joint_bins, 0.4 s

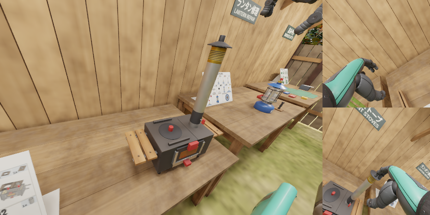R joints 154 83 -59 104 88 -111 20, 334 -432 630, 41 -6 -91, 91 -8 41, 70, tips 15 4 125, 24 89 126, 6 89 125, -10 40 66, -21 39 59. L joints 103 98 -70 117 73 -45 28, 557 418 376, 47 -1 -88, -88 0 -47, 66, tips 15 -6 124, 24 -87 125, 6 -87 125, -10 -40 66, -22 -39 60. Torso joints 148. Base. Head -31 17. Camera 195 -49 551, 71 -50 -49, -51 -85 13

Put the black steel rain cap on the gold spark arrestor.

128 129 129 129 129 127 128 186 128 128 128 128 128 128 128 128 128 128 128 128 128 128 128 128 128 128 128 128 128 128 176 128 128 128 128 128 128 128 128 128 128 128 128 128 128 128 128 128 128 128 128 128
